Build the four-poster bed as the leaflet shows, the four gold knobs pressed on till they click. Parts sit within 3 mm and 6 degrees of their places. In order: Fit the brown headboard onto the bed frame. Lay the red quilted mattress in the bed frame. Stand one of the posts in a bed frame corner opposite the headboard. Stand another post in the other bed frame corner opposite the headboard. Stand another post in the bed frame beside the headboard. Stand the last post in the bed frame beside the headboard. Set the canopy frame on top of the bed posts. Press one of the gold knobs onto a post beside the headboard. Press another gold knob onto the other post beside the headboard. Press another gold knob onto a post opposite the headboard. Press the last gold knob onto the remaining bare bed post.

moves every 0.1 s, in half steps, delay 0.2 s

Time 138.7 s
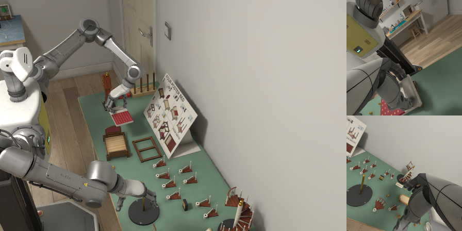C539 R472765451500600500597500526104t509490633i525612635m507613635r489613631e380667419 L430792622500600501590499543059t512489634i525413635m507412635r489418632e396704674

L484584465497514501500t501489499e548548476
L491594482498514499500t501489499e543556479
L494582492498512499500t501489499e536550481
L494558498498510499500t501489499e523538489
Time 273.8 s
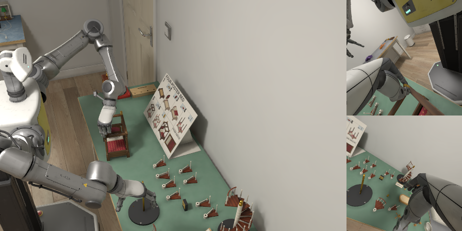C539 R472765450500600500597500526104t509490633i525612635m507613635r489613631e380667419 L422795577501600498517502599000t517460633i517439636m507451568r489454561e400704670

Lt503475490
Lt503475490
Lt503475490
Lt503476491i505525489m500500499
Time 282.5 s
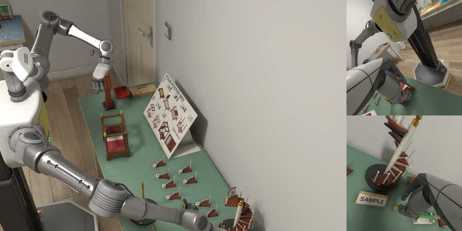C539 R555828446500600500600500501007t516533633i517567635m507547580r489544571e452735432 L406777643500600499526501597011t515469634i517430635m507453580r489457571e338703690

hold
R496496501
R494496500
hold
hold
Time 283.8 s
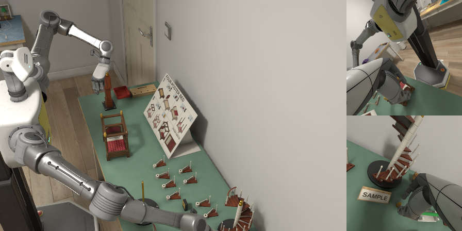C539 R554835446500600500600500501011t515531634i516570636m507547580r489544571e452740433 L406776643500600500526501597011t515469634i517430635m507453580r489457571e338703690

hold
R497498501
hold
Rt500502500i500498500
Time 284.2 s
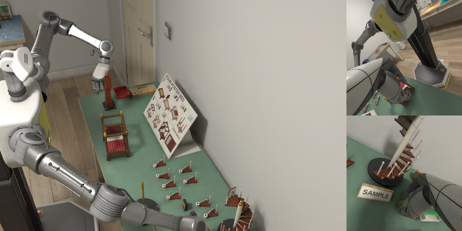C539 R554837446501600499600499501011t515531634i516570636m507547580r489544571e452742433 L406776643500600500526501597011t515469634i517430635m507453580r489457571e338703690

Rt501505500i501494500
hold
Rt501504500i501494500
Rt501504500i501494500
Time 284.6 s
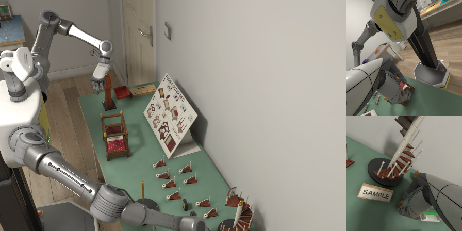C539 R554837446501600499600499501006t516534634i517566636m507547580r489544571e452742433 L406776643500600500526501597011t515469634i517430635m507453580r489457571e338703690

Ri500495500
Rt500500499i500498499
Rt500504499i500495498m500500498r500500498
R496494501i501496498m500500496r500500497
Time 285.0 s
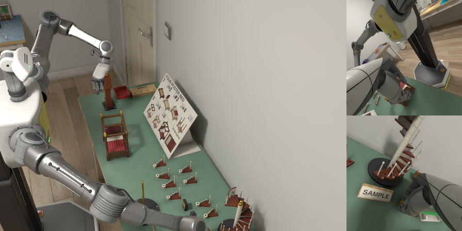C539 R554837446501600499600499501002t516537635i517562636m507547580r489544571e452742433 L405776643500600500526501597011t515469634i517430635m507453580r489457571e338703690

R494478500500496500500t501505499i501496499
R487456500500492500500m500500497r500500497
R472432501500486500500t500505499m500500497r500500497
R454416504500480500500t500504499
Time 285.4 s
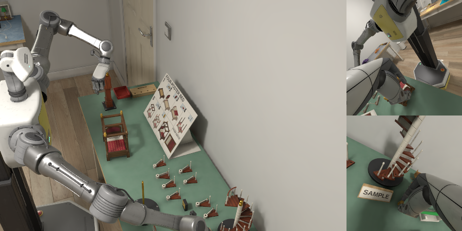C539 R554834446501600499600499502001t516537634i518561636m507547577r489544569e451738431 L406776643500600500526501597011t515469634i517430635m507453580r489457571e338703690

R442406503502474501500e459416454
R435404503501472503500e455412459
R432404507501472503500e450418462
R430406512499472502500
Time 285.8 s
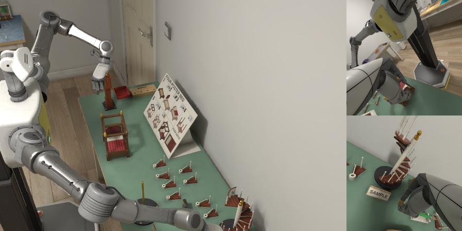C539 R545817446502600500598499518001t516537634i518561636m507547574r489544566e442722421 L405776643500600500526501597011t515469634i517430635m507453580r489457571e338703690

R427414524499472502500
R423424539501472503500
R424436556501472503500
R425448572501472503500
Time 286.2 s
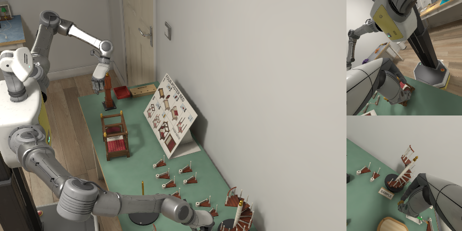C539 R531799450502600499593499536001t516537634i518561636m507547574r489544566e429710412 L405776643500600499526501597011t515469634i517430635m507453580r489457571e338703690

R426460581501472504500
R429468586501472503500
R431474591499472502500e497484503
R434480594499472502500
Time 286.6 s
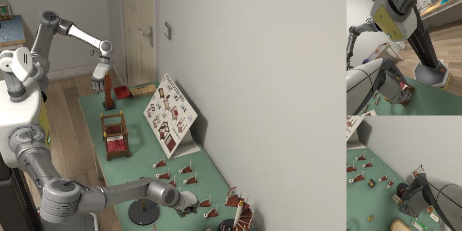C539 R516789465501600500584499554001t516537634i518561636m507547574r489544566e422707408 L405776643500600499526501597011t515469634i517430635m507453580r489457571e338703690

R436484596501470503500
R437490597501472503500
R437492597501472503500
R439494600502472501500
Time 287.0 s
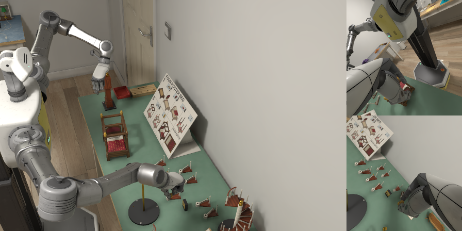C539 R503785484501600499571500570001t516537634i518561636m507547574r489544566e424705410 L405776643500600499526501597011t515469634i517430635m507453580r489457571e338703690

R441498598502472501500e540492532
R443500601499472502500
R445500600499472502500
R445502600502472501500
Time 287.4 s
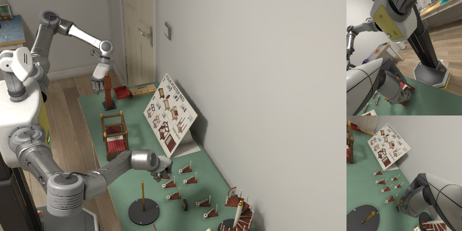C539 R491784504501600499556500583001t516537634i518561636m507547574r489544566e431703416 L405776643500600500526500597011t515469634i517430635m507453580r489457571e338703690

R444502597502472501500
R444502597502472501500e555500561
R443504599502472501500e557496570
R445504600502472501500e557502574
